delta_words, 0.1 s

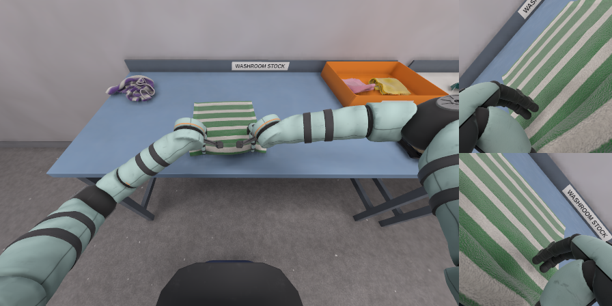R 85 451 401, -1 99 11, -7 -11 99, 70, tips 13 -2 104, 18 81 105, 3 81 105. L -98 450 390, 0 99 11, 6 11 -99, 71, tips 13 3 104, 18 -80 106, 3 -81 106. Base. Head 0 40. Camera 1279, 0 80 60, 100 0 0

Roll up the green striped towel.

R up 6 away 5 tipaway 1t500500500i500499500m500500500 L left 1 up 6 away 5 tipaway 1 close 1t500499500i500500500m500500500 B500500500 E500500
